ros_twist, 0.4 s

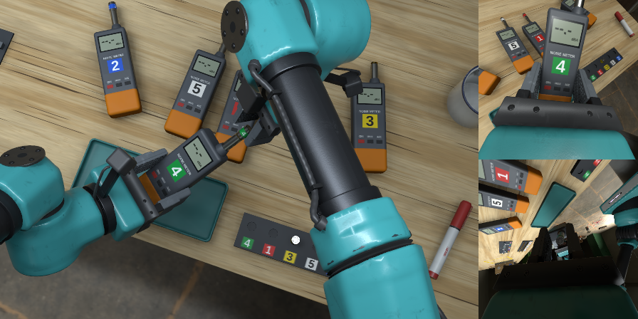R 693 14 193, -39 32 -86, -84 -51 19, 27. L 620 128 127, 54 -69 -49, -79 -61 -1, 55. Camera 491 11 920, 21 2 -98, 11 -99 0

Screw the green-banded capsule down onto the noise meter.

right_twist: {linear: {x: 0.006, y: 0.011, z: 0.000}, angular: {x: 1.08, y: -1.05, z: 0.98}}
right_gripper: {position: 0.027}
left_twist: {linear: {x: 0.000, y: 0.000, z: 0.000}, angular: {x: 0.00, y: 0.00, z: 0.00}}
left_gripper: {position: 0.045}
